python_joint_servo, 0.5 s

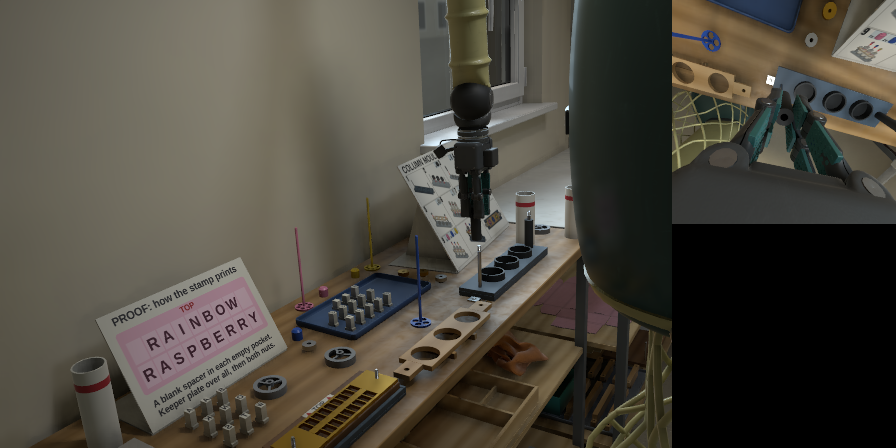R joints 139 22 -31 131 54 -7 -79, 427 -512 200, -1 0 -100, -21 -98 0, 17. Torso joints 801. Camera 140 784 558, 42 -87 -27, -91 -41 -8
arm.servo_j([2.426, 0.386, -0.546, 2.289, 0.951, -0.116, -1.387])
arm.gripper.move(0.017)
torso.move(0.801)

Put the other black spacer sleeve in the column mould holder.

arm.servo_j([2.465, 0.491, -0.504, 2.318, 0.942, 0.018, -1.419])
arm.gripper.move(0.009)
